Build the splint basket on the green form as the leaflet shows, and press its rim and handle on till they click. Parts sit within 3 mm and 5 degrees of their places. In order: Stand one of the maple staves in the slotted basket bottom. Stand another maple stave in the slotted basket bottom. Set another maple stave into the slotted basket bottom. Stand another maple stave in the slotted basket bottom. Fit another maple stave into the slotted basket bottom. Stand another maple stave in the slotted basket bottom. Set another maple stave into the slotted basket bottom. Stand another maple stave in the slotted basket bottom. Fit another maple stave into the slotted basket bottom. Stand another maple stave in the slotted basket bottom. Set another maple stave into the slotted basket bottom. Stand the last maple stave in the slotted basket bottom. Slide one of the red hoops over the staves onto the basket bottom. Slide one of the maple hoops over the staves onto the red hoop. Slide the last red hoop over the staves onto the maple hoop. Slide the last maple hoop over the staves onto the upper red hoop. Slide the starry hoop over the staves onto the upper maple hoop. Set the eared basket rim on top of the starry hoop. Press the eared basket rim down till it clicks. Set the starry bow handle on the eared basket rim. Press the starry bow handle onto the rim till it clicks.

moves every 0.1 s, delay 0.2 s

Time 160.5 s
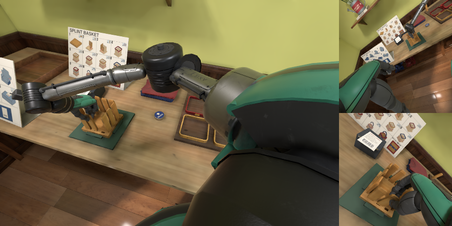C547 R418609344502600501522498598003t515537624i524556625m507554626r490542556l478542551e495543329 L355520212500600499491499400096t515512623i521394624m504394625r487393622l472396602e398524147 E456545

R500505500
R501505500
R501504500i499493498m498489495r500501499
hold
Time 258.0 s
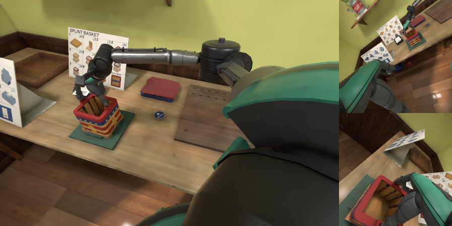C547 R421598357497600501404497528096t516488623i524604625m507606626r490540566l479539559e530544341 L355520212500600499491499400096t515512623i521394624m504394625r487393622l472396602e398524147 E456545

R500507500
R501509500
R501510500
R501512500t500501500
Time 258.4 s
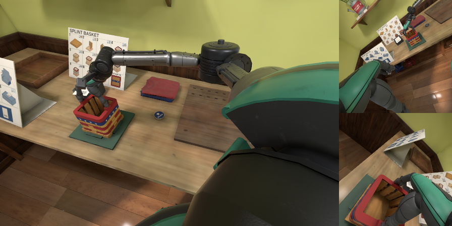C547 R421600358496600501404496528096t515487623i524604625m506606625r490540566l479539559e530545341 L355520212500600499491499400096t515512623i521394624m504394625r487393622l472396602e397524148 E456545

hold
R501512500
R501512500
Rm500502500
Rt500503501
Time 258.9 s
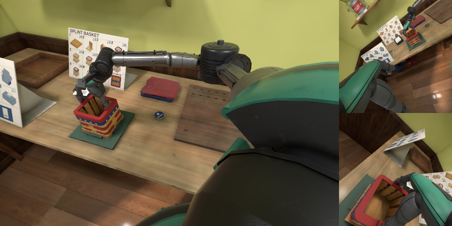C547 R420600358496600501404496528096t515486622i524604625m506605625r490540566l479539559e529545341 L355520212500600499491499400096t515512623i521394624m504394625r487393622l472396602e397524148 E456545

Rt501503501
hold
Rt501504501m500503501
hold
Rt502505501
hold
Rt502505501
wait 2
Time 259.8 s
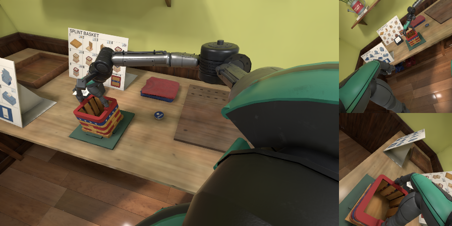C547 R421600358496600501404496528096t515488622i524604625m506607625r490540566l479539559e529545341 L355520212500600499491499400096t515512623i521394624m504394625r487393622l472396602e397524148 E456545

hold
R501501501
R504490502499501499500t501512503i500498500m500498500
R519485506500505500500t500514502i500492500m500490500
R538485509500509500500t499515501i500490500m500487500
R552492510500511500500t499511500i500492499m500488500
